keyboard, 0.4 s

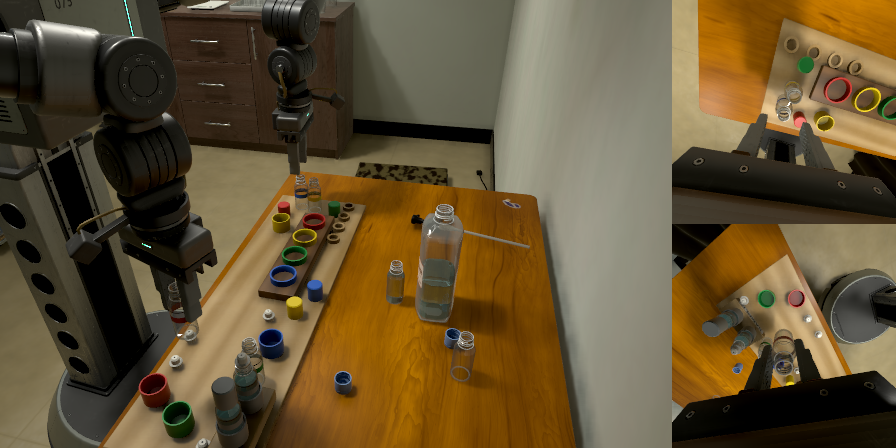R -202 425 467, 0 100 0, -84 0 55, 29. L -88 470 953, -1 100 0, -20 0 -98, 46. Base. Camera 590, -1 55 84, 100 2 0

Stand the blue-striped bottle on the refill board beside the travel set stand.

R> x6 L> f16
